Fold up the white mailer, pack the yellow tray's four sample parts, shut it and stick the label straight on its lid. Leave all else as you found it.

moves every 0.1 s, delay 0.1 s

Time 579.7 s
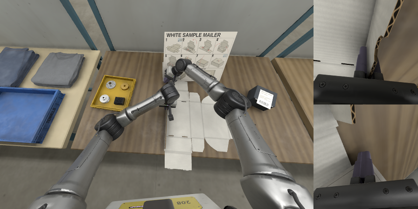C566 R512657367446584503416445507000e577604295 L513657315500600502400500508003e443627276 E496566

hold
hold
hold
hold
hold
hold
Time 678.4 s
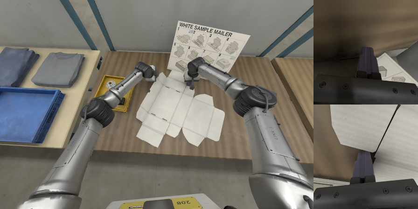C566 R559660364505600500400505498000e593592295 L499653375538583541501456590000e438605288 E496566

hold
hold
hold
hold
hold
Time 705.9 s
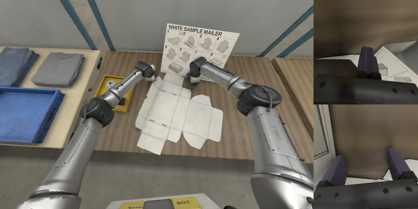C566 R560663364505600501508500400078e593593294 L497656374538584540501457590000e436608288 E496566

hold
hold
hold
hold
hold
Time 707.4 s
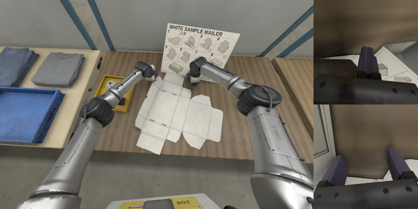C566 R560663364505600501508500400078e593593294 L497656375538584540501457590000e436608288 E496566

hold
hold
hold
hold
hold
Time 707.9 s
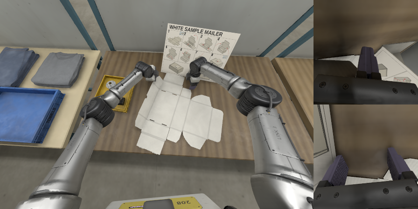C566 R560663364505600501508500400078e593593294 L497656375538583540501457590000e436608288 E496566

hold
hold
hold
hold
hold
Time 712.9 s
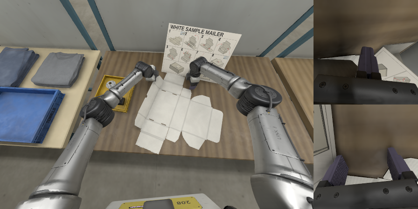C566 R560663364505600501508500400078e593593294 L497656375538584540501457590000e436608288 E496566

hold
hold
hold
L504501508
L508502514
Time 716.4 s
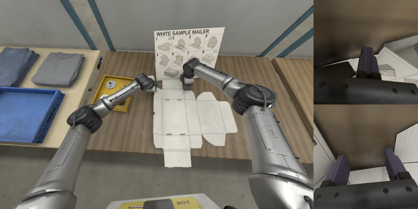C566 R550663362505600501508500400069e590594295 L496658356534583543493456590000e420614282 E496566

hold
hold
hold
hold
hold
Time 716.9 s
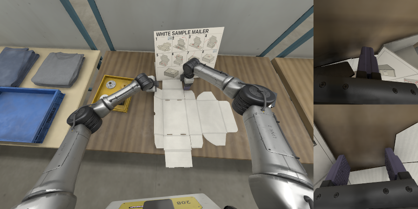C566 R550663362505600501508500400069e590594295 L496658356534583543493456590000e420615281 E496566

hold
hold
hold
hold
hold
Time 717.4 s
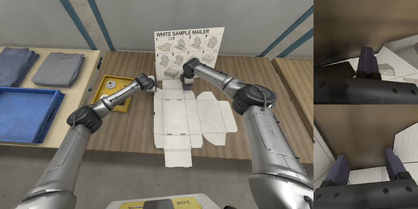C566 R550663362505600501508500400069e590594295 L496658356535583543493456590000e420615282 E496566

hold
hold
hold
R500500500
hold
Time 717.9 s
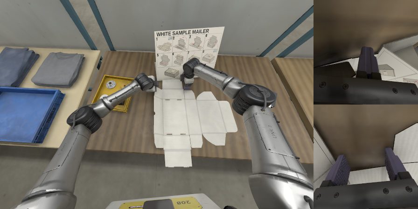C566 R550663362505600501508500400069e590594295 L496658356535583543493456590000e420615281 E496566

hold
L491498506
L477495515
L474495531500499500500
L483497546
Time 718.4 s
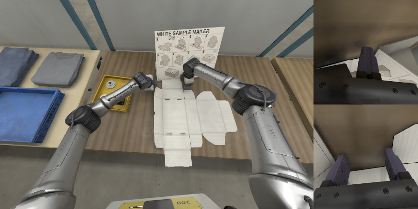C566 R550663362505600501508500400069e589594295 L490657361534583543493456590000e419612283 E496566

L495498548
L503498533
L506499517
L508500506
L509500502
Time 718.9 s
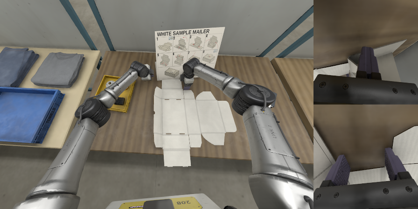C566 R550663362505600501508500400069e589594295 L489657378534583543492456590000e434607288 E496566

L510500501
L508500501
L506500501
L504500500
hold
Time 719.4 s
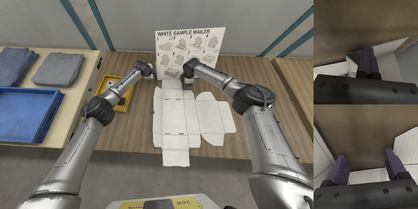C566 R550663362505600501508500400069e589594295 L493656379534583544492456590000e438606288 E496566

hold
hold
hold
hold
hold
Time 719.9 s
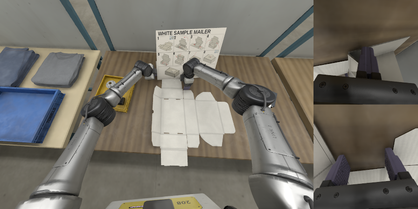C566 R550663362505600501508500400069e589594295 L494656379534583544492456590000e438606288 E496566

hold
hold
hold
hold
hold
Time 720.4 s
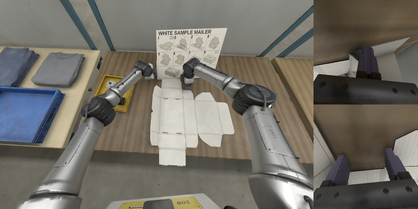C566 R550663362505600501508500400069e589594295 L493656379534583544492456590000e438606288 E496566

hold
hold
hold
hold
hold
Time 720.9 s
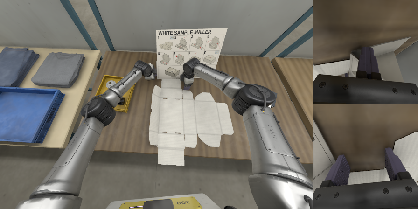C566 R550663362505600501508500400069e589594295 L493656379534583544492456590000e438606288 E496566

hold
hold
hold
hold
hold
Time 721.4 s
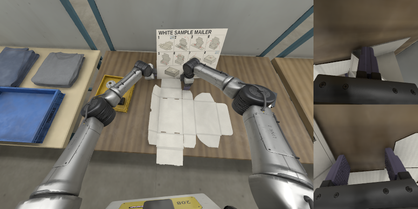C566 R550663362505600501508500400069e589594295 L493656379534583544492456590000e438606288 E496566

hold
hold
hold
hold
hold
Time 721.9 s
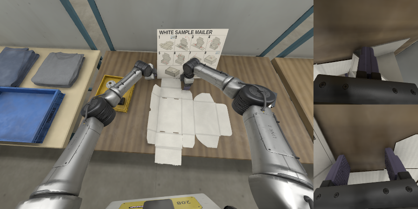C566 R550663362505600501508500400069e589594295 L493656379534583544492456590000e438606288 E496566

R499500500
L501500500
R499500500
R499500500
L501500501
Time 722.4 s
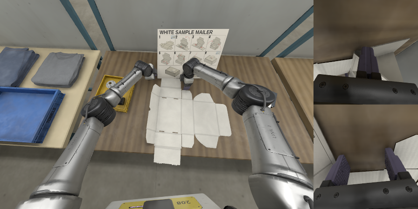C566 R550663362505600501508500400069e589594295 L494656379534583544492456590000e438606288 E496566

R499500500
R499500500 L501500500
R498500500
L501500500
R499500500 L501500500
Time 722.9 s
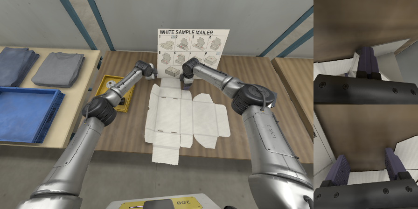C566 R549663362505600501508500400069e589594296 L494656379534583544492456590000e439606288 E496566

R499500500
L501500500
R498500499
L501500500
L501500500
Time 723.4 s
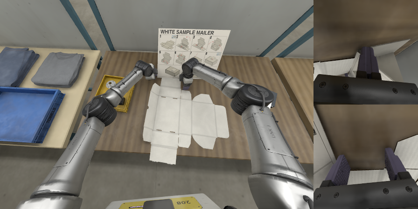C566 R548663362505600501508500400069e588594296 L495656379534583544492456590000e439606288 E496566

R499500500 L501500500
hold
hold
hold
hold
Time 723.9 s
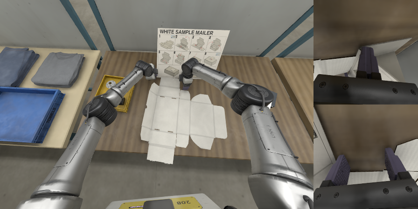C566 R548663362505600501508500400069e588594296 L495656379534583544492456590000e439606288 E496566

hold
hold
R499500500 L501500500
hold
R498500500 L501500500
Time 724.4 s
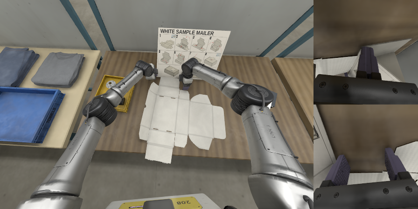C566 R548663362505600501508500400069e588594296 L495656379534583544492456590000e440606288 E496566

L501500500
R498500500
L501500500
R499500499 L502500500
R499500499
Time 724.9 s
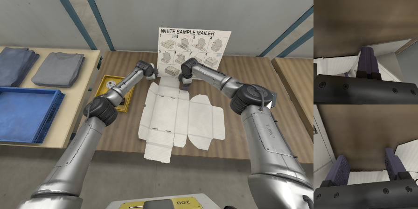C566 R547663362505600501508500400069e588594296 L496656379534583544492456590000e440606289 E496566

R499500500 L501500500
R498500500 L501500500
R498500500
L501500500
R499500500 L501500500
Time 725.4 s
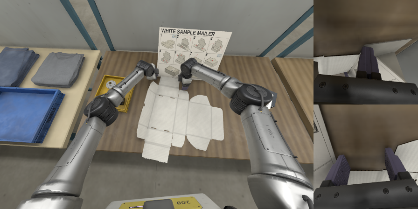C566 R546663362505600501508500400069e587594296 L496656379534583544492456590000e441606289 E496566

R498500500 L501500500
L501500501
R499500500 L501500501
L501500500
hold
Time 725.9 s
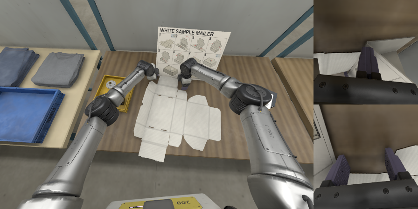C566 R546663362505600501508500400069e587594296 L497656379534583544492456590000e442606289 E496566

hold
hold
hold
hold
L501500500
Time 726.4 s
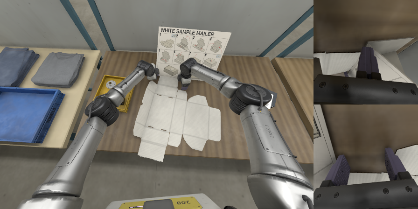C566 R546663362505600501508500400069e587594296 L497656379534583544492456590000e442606289 E496566

R499500499
R498500499 L502500500
hold
R498500500 L501500500
L501500500
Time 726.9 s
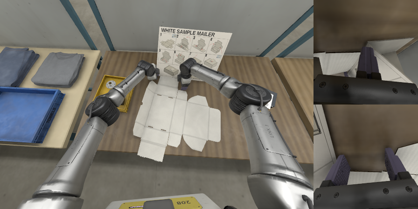C566 R545663361505600501508500400069e587594296 L498656379534583544492456590000e442606289 E496566

R499500500 L502500500
R498500500 L502500500
L501500500
R499500500 L501500500
R499500500 L501500501
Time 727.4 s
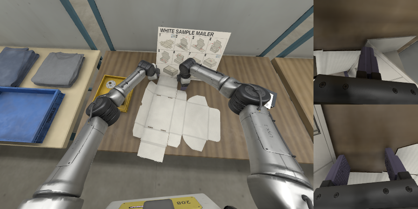C566 R544663362505600501508500400069e586594296 L498656379534583544492456590000e443605289 E496566

L502500500
R499500500
R498500500 L501500500
hold
R499500499 L501500500
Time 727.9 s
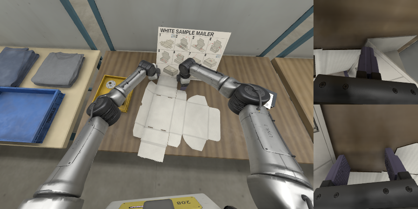C566 R544663362505600501508500400069e586594296 L499656379534583544492456590000e444605289 E496566

L501500500
hold
hold
hold
hold
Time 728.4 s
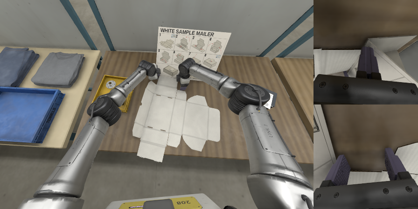C566 R543663361505600501508500400069e586594296 L499656379534583544492456590000e444605289 E496566

hold
hold
R499500500
R498500500 L501500500
hold
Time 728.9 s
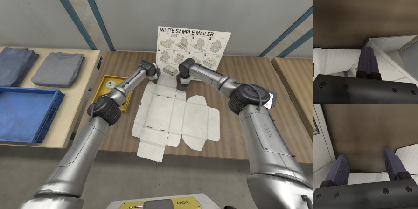C566 R543663361505600501508500400069e586594296 L499656379534583544492456590000e444605289 E496566

R499500500 L502500500
R499500500
R498500500 L501500500
L501500500
R498500500 L502499500
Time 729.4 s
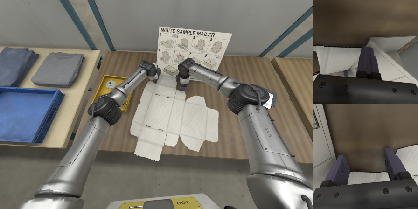C566 R543663361505600501508500400069e585594297 L500657379534583544492456590000e445605289 E496566

hold
R498500500 L501500500
L501500501
R499500499 L502500501
R499500499 L502500500
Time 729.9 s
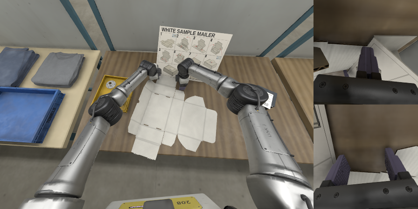C566 R542663361505600501508500400069e585594297 L501656380534583544492456590000e446605289 E496566

hold
R498500500 L500500500
L501500500
hold
hold
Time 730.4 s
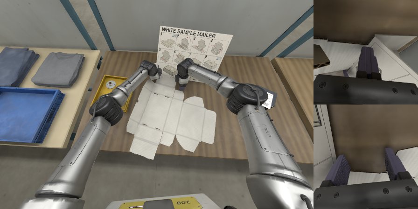C566 R541663361505600501508500400069e584594297 L502656380534583544492456590000e447605289 E496566

hold
hold
hold
hold
hold
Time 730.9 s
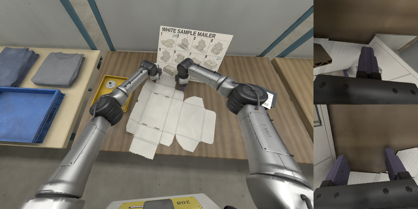C566 R541663361505600501508500400069e584594297 L502656380534583544492456590000e447605289 E496566

hold
hold
hold
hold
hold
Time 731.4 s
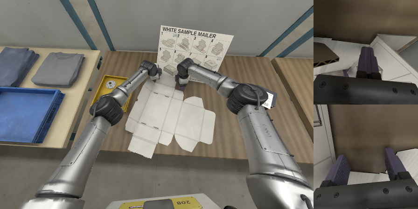C566 R541663361505600501508500400069e584594297 L502656380534583544492456590000e447605289 E496566

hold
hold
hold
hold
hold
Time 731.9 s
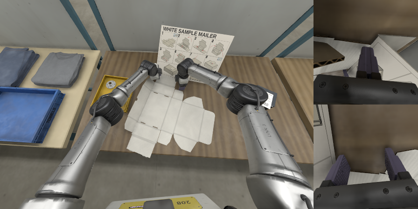C566 R541663361505600501508500400069e584594297 L502656380534583544492456590000e447605289 E496566

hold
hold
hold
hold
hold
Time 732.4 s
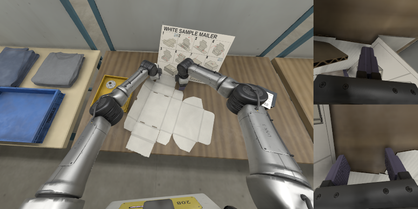C566 R541663361505600501508500400069e584594297 L502656380534583544492456590000e447605289 E496566

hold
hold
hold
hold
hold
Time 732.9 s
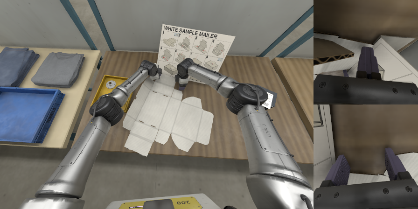C566 R541663361505600501508500400069e584594297 L502656380534583544492456590000e447605289 E496566

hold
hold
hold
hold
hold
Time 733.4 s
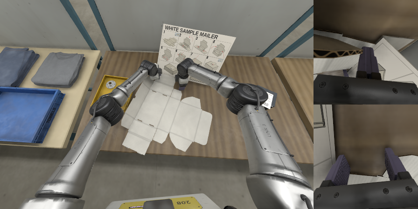C566 R541663361505600501508500400069e584595297 L502656380534583544492456590000e447605289 E496566

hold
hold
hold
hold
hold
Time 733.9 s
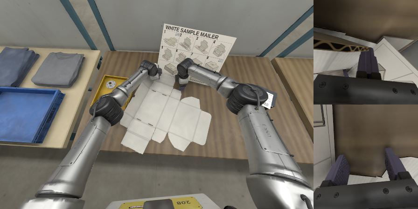C566 R541663361505600501508500400069e584594297 L502656380534583544492456590000e447605289 E496566

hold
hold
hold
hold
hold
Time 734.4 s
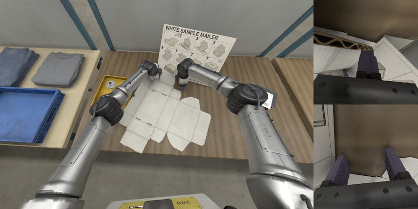C566 R541663361505600501508500400069e584594297 L502656380534583544492456590000e447605289 E496566

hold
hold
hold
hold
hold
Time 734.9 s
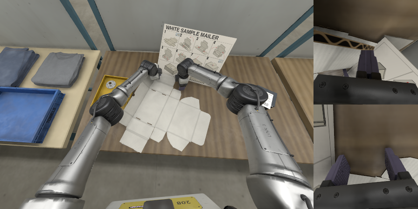C566 R541663361505600501508500400069e584594297 L502656380534583544492456590000e447605289 E496566

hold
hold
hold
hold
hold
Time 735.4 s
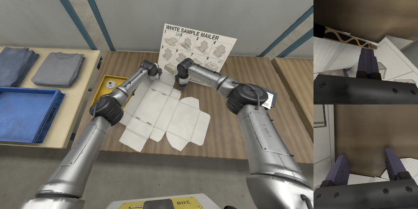C566 R541663361505600501508500400069e584594297 L502656380534583544492456590000e447605289 E496566

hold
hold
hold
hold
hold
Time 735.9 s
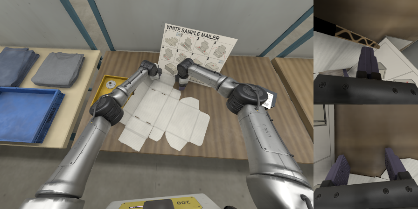C566 R541663361505600501508500400069e584594297 L502656380534583544492456590000e447605289 E496566

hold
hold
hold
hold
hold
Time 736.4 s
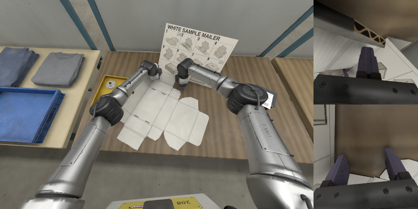C566 R541663361505600501508500400069e584594297 L502656380534583544492456590000e447605289 E496566

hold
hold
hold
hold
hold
